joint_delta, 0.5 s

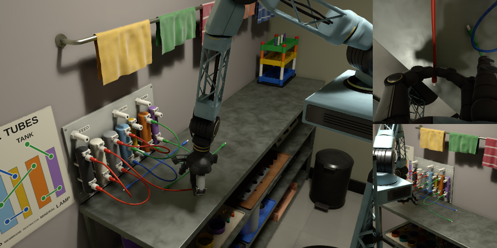R joints -51 57 -5 116 -60 -2 144, 466 423 61, 12 9 -99, 81 -58 5, 0, tips 0 -13 159, 30 108 170, 0 9 161, -30 103 174. Torso joints 746. Base. Camera -221 1161 867, 62 -64 -46, -73 -68 -4

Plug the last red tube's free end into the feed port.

R661495697466531696396500t500507496i500501500m500488493r500505496 B500500500
